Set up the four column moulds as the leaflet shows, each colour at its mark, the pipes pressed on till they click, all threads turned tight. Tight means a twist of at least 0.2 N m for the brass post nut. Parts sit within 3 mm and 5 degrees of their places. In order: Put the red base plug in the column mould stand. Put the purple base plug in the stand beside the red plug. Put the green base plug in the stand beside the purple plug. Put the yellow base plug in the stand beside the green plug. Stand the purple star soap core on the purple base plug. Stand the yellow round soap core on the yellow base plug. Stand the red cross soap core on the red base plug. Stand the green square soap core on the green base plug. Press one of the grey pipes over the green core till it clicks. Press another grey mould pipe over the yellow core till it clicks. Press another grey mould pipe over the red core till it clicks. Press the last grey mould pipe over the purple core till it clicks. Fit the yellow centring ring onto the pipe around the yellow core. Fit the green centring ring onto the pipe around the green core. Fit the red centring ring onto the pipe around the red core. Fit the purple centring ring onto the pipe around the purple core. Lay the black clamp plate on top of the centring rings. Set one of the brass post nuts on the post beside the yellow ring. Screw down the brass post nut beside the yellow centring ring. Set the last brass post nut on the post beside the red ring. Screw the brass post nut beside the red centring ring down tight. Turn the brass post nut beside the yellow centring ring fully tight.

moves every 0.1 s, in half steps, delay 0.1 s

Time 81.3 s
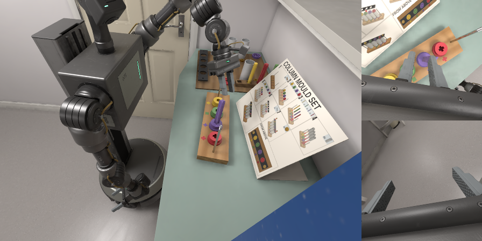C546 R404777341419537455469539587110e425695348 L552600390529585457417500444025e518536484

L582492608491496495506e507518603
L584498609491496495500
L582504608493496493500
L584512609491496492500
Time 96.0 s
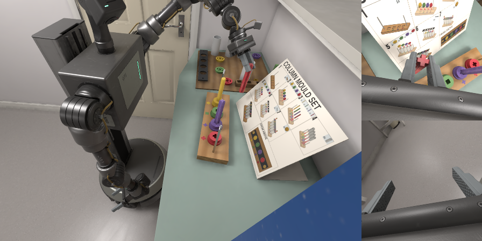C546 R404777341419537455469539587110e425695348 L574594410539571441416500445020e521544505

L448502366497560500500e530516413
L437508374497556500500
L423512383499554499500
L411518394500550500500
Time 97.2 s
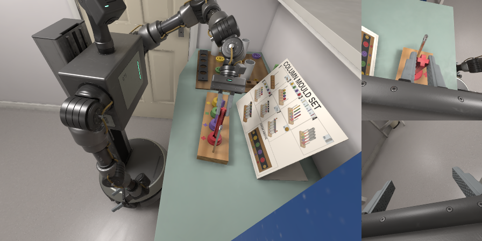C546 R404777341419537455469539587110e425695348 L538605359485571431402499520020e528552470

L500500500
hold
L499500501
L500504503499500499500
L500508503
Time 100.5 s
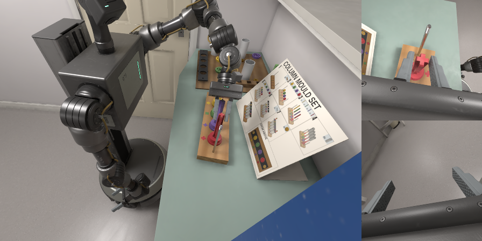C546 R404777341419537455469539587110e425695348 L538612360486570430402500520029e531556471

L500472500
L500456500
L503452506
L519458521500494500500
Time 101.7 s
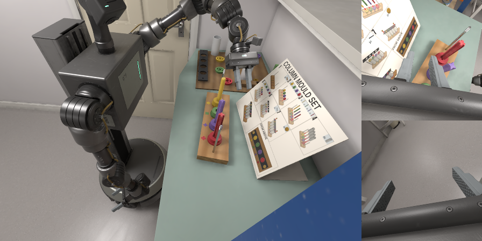C546 R404777341419537455469539587110e425695348 L570595394523565428405500470029e526551502

L591496613493442496503e482504568
L591500619493440493500e482506563
L588506616493440493500e486506550
L591514616494440492500e491510536
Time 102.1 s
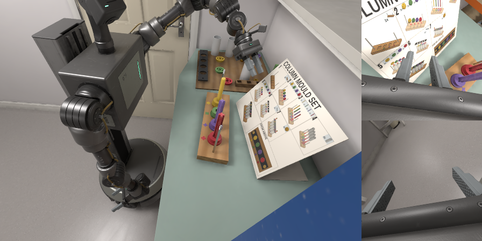C546 R404777341419537455469539587110e425695348 L588595418553560440425500433032e523552515

L597518610496440493500e498512520
L603524606496442493500e507514504
L606526600497446492500
L606530597498450493500
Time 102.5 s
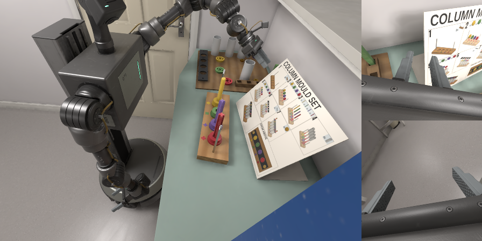C546 R404777341419537455469539587110e425695348 L606599438574555461453500412032e524555518

L605530593498454493500
L597532584498462493500
L584532571500470494500
L561530549501480496500
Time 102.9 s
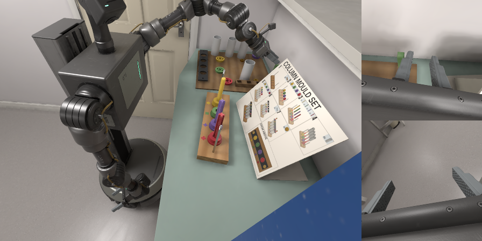C546 R404777341419537455469539587110e425695348 L626605456584551484481500402032e529562514

L536524529501488499500
L516514509501494499500
hold
hold
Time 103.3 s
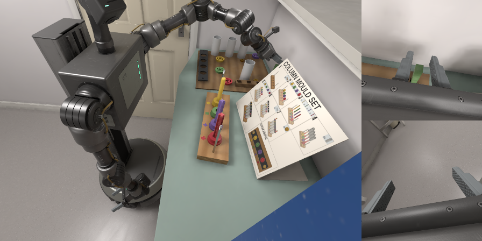C546 R404777341419537455469539587110e425695348 L633609462586550491490501401032e531564512

L499500499
hold
L500506500e499498499
L501514499e500504500
L500526497499502499500e504510501
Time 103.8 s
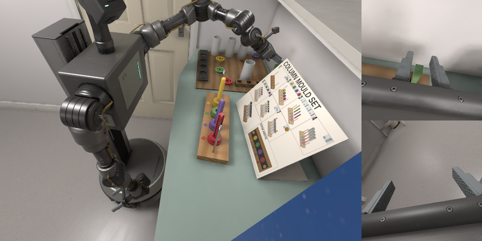C546 R404777341419537455469539587110e425695348 L633610462586550491489501401032e531565512

L501540499
L500544500
L500532500
L500516500
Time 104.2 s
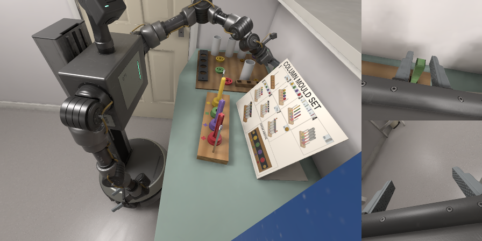C546 R404777341419537455469539587110e425695348 L633618462586550490489500401032e532568513

L499506499
L500502500
hold
L500500500499500501481
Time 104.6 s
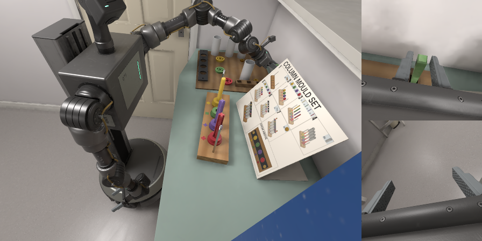C546 R404777341419537455469539587110e425695348 L634619462586550490489500401032e532569513

hold
hold
hold
L500500500500500500496
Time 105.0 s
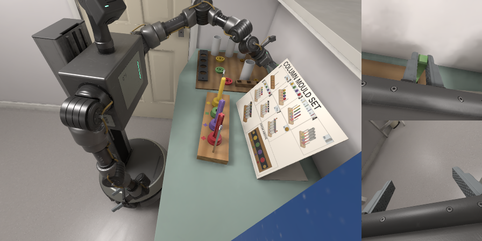C546 R404777341419537455469539587110e425695348 L633619462586550490489499401015e532569513

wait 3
L500486500
L500470500
L497454497
L490450496
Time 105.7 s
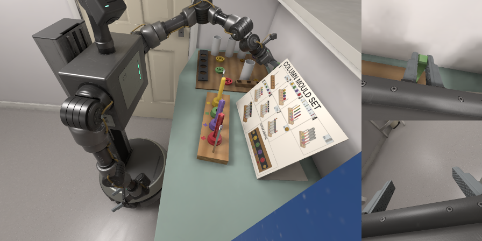C546 R404777341419537455469539587110e425695348 L633614461586550490489499401015e531566513

L467454488
L440462476
L407466464500502500500
L387468454e472450506
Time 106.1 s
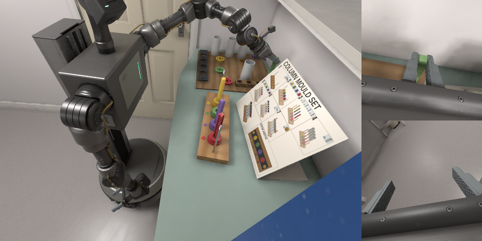C546 R404777341419537455469539587110e425695348 L622606457586550489488499401015e527560515

L380472444501504501500e473444488
L381474434501504501500e476442470
L386480423501504501500e483444448
L391482414500504500500e484442427
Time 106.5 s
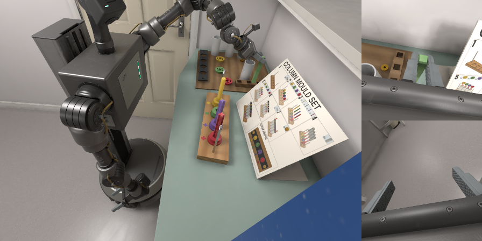C546 R404777341419537455469539587110e425695348 L598600444586550487485500401015e522549510

L398488407500504500500e483442407
L401490401500504500500e469430388
L402494397501504501500e451424374
L401498398501504501500e437428366
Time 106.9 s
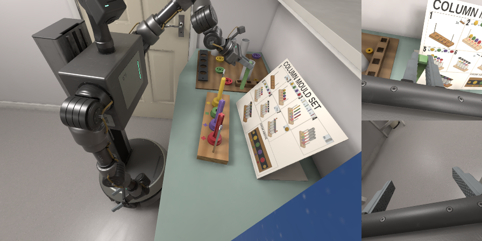C546 R404777341419537455469539587110e425695348 L577598425585550484482500402015e516535489

L401504401e430442368
L403512405500504500500e421452368
L408520413e432472380
L420522427e446490400
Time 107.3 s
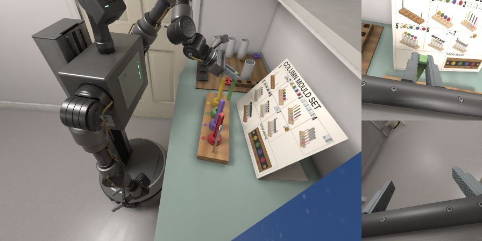C546 R404777341419537455469539587110e425695348 L558600406585550483480500402015e501525462

L443526449e468502429
L469522471e485506455
L488514489499502501500e497504480
L497506497e500502494
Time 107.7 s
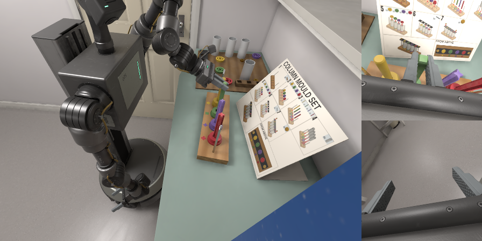C546 R404777341419537455469539587110e425695348 L549605398585550482479500402015e497526451

hold
hold
hold
L500502500
L499504501
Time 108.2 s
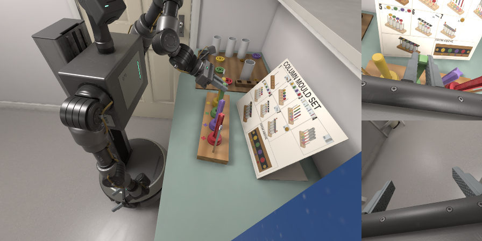C546 R404777341419537455469539587110e425695348 L549605398585550482479500402015e497526451

L497508500
L499510499500498500500
L500512500
L500512500
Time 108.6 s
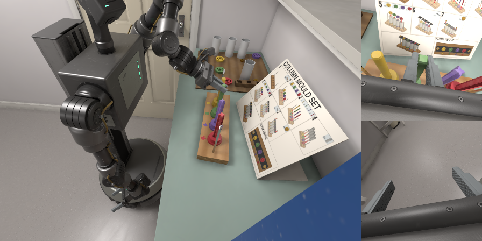C546 R404777341419537455469539587110e425695348 L549607398585550483480500402015e497527449

L500512500
L500512500
L500512500
L500512500
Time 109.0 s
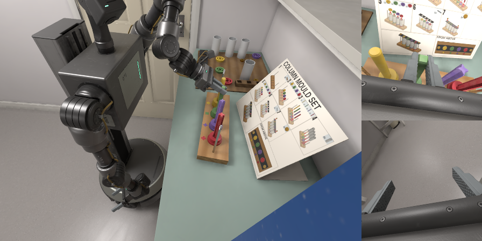C546 R404777341419537455469539587110e425695348 L549609398585550482480500402015e498528448

L499510501
L499508501
hold
L500502500
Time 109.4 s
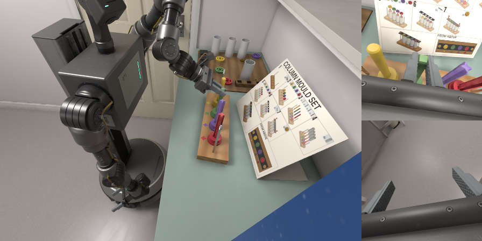C546 R404777341419537455469539587110e425695348 L549611398585550482480499402015e498529447

hold
hold
L500502500500500500510
L500502500500500500509
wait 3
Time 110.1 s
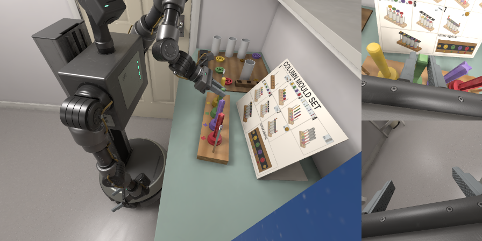C546 R404777341419537455469539587110e425695348 L549611398585550483480500402024e498529446

hold
hold
hold
hold
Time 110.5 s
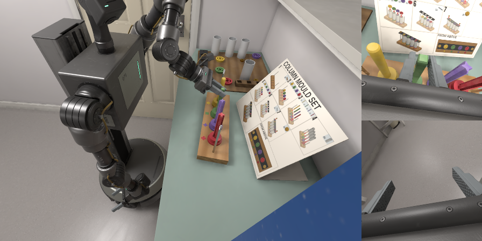C546 R404777341419537455469539587110e425695348 L549611398585550482480500402024e498529446

hold
L500498500
L500486500500502500500
L500472500
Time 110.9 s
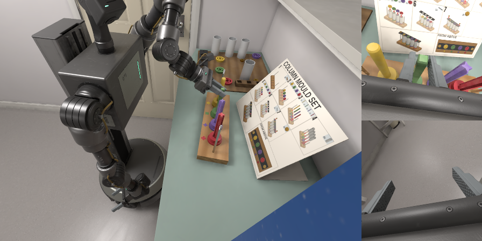C546 R404777341419537455469539587110e425695348 L549611398585550482480500402024e498529447

L501456501
L502450504
L515460519500500503500
L532474539502498507504
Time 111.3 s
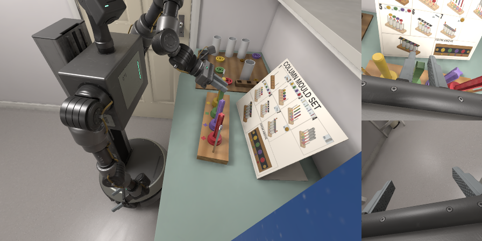C546 R404777341419537455469539587110e425695348 L549602399585550482479500402024e497525455

L556490566502498513500e537498592
L570500589502498516517
L575506601503498520500
L572510607505496524515
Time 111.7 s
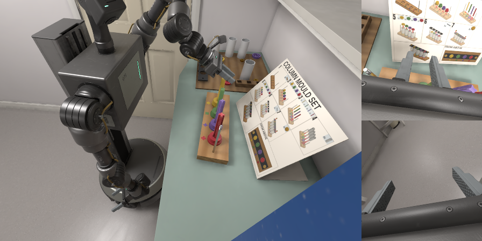C546 R404777341419537455469539587110e425695348 L561600413580558484481499402041e507526477

L567514610505496527500e532530624
L563516614505496527513e522532614
L560518614505496527500e516534600
L560522614505496527506e515538586
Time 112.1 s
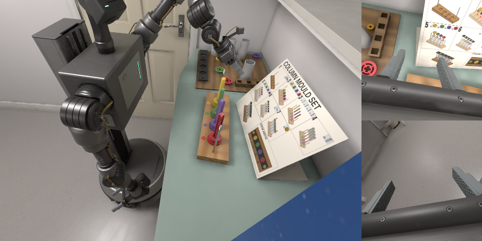C546 R404777341419537455469539587110e425695348 L575603435568572488483499401066e512533501

L564526613505494530500e515538569
L567528607504496528500e516538550
L569528604504496525500e525548540
L568528603505496521500e532552530
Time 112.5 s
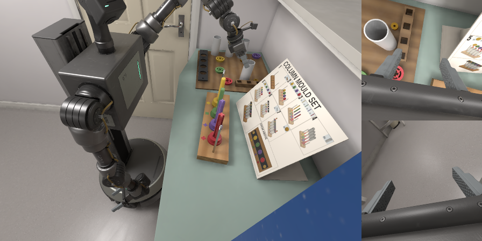C546 R404777341419537455469539587110e425695348 L588609458552585492486499401072e516541513

L565530594503496517500e536554520
L556532580503498514500e530546509
L538528555502498510500
L521520531
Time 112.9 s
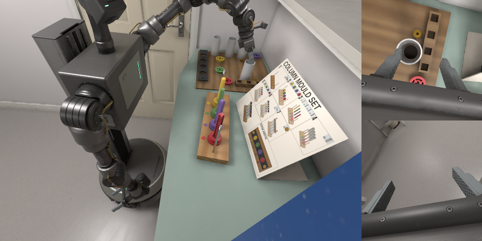C546 R404777341419537455469539587110e425695348 L601615477541591495488500401072e522551515

L509510511
hold
L500500500
hold
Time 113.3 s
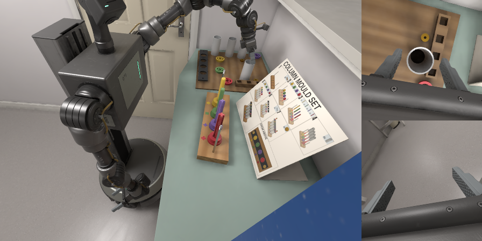C546 R404777341419537455469539587110e425695348 L603617479541591495489500401072e522552516

hold
L499508499
L499520499501500501500
L499538499
L500546500
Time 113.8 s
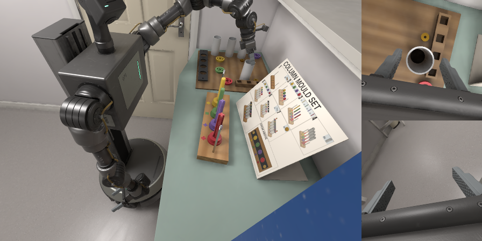C546 R404777341419537455469539587110e425695348 L602620479540591496489500401072e523554516

L499538501
L499524501
L500510500
L499504499
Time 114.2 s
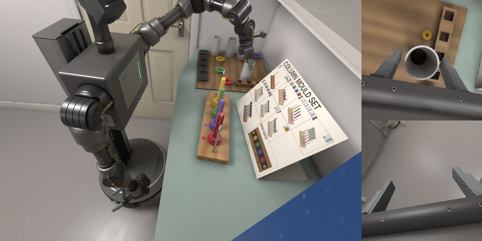C546 R404777341419537455469539587110e425695348 L602627479540591496489500401072e525557517

hold
hold
L500500500
L500500500500500500473
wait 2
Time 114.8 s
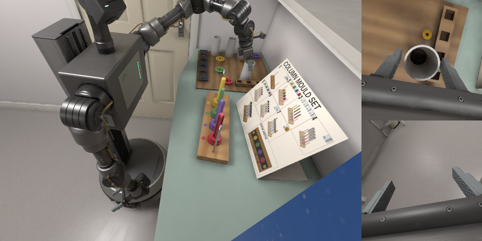C546 R404777341419537455469539587110e425695348 L602627479540591496489500401066e525557518

hold
hold
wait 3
L500486500
L499470499
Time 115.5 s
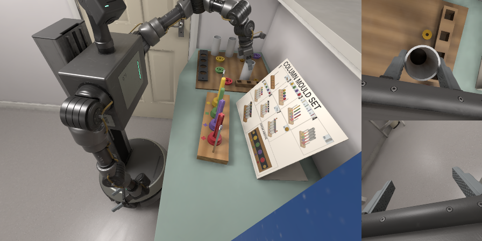C546 R404777341419537455469539587110e425695348 L602627479540591496489500401055e525556517

L487446488500504500500
L472430474500508500500
L449426452500514500500
L429434433500518500500e467452494
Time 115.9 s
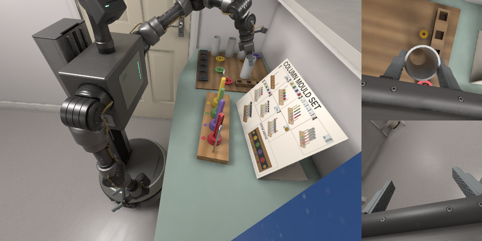C546 R404777341419537455469539587110e425695348 L599616476540591494485500401055e521550516

L416446420500520500500e467454494
L410458418500520500500e471460492
L410472415499520501500e480468489
L411490416500520503500e487478485
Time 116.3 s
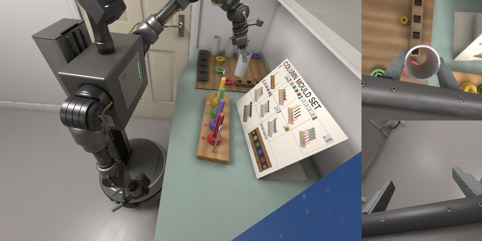C546 R404777341419537455469539587110e425695348 L582606460540591489472501404055e515541515

L423514422500518503500e499488480
L439532431500514500500
L462536453499508501500
L481530476499504501500
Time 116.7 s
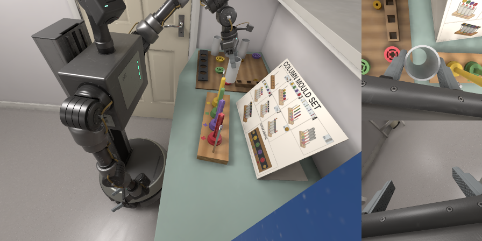C546 R404777341419537455469539587110e425695348 L567609445538591485461501408055e516540511

L493516493
hold
L499500499
hold
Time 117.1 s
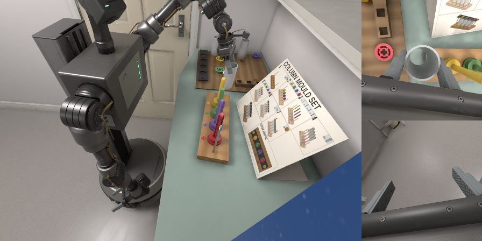C546 R404777341419537455469539587110e425695348 L566612443537591484460500408055e517541511

hold
hold
R500496500 L500500500
R500492500e499494501 Le501496501
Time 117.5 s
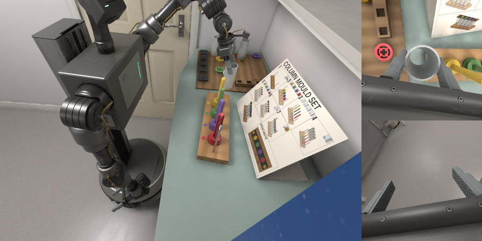C546 R404776341419537455469539587110e425695348 L566612443537591484460500408055e517541510

R500488500e500486500 L500500500e504492501
R500484500e503480500 Le506490503
R500480500e501478499 L499502501e507488501
R500476500e500476500 Le509488503
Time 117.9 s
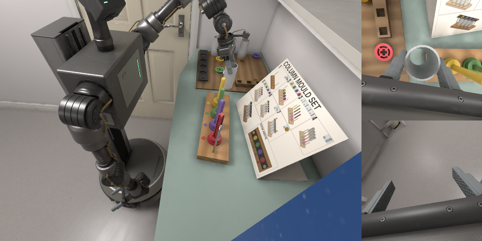C546 R404773341419537455469539587110e425691348 L566612443537591484460500408055e518539511

R500472500e500472500 L500500500e510486501
R500468500e500468500 Le513484501
R500464500e501464501 L500500500e513482501
R500462500e501462501 Le514480500
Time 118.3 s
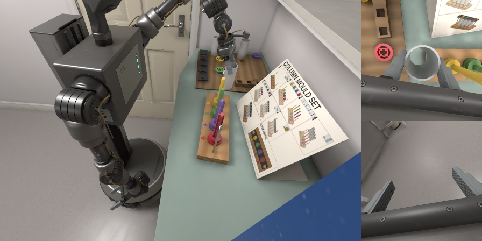C546 R404766341419537455469539587110e425685348 L566612443537591484460500408055e520536511

R500460500e500460500 Le514480500
R500458500e500458500 Le516480501
R500456500e499456501 Le517480500
R500454500e499456501 Le516480498
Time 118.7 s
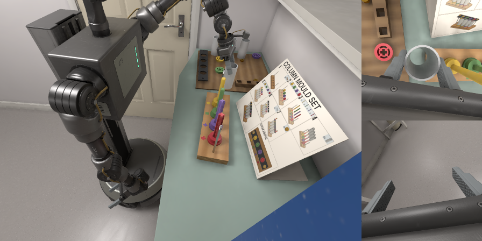C546 R404758341419537455469539587110e425677348 L566612443537591484460500408055e523532510

R500452500e496456502 Le516480498
R500452500e496456502 Le516480498
R500452500e496456502 Le516480498
R499452501e497456503 Le516482498
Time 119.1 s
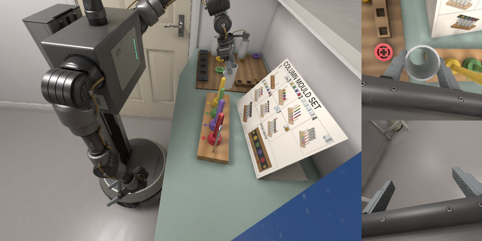C546 R404748341419537455469539587110e424667349 L566612443537591484460500408055e527528510

R499452501e497456503 Le514482497
R500454500e499456501 Le514482497
R500454500e500456500 Le514482497
R499456499e500456500 Le514484497
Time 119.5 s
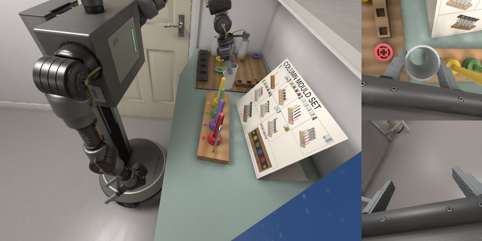C546 R404739341419537455469539587110e423658349 L566612443537591484460500408055e530524509

R500458500e501456499 Le514484497
R500460500e504456498 Le513484495
R500462500e507456498 L500498500e513484495
R499464499e510456495 Le513484495
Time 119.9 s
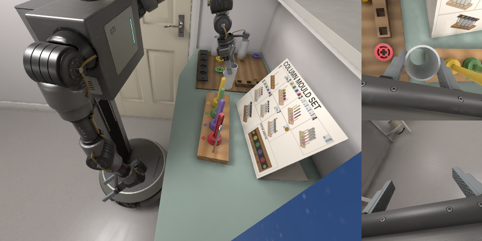C546 R404730341419537455469539587110e424650349 L566612443537592484460500408055e533521508

R500468500e508460497 Le510486495
R500472500e504468498 Le508488497
R500476500e500476500 Le507492498
R500480500e500480500 Le504492498
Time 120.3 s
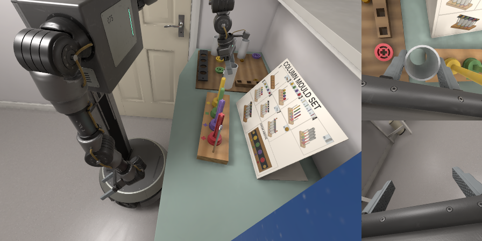C546 R404724341419537455469539587110e425642348 L566612443537592484460500408055e535519507

R500484500e500484500 L499496499
R500488500e500488500
R500492500e500492500
hold
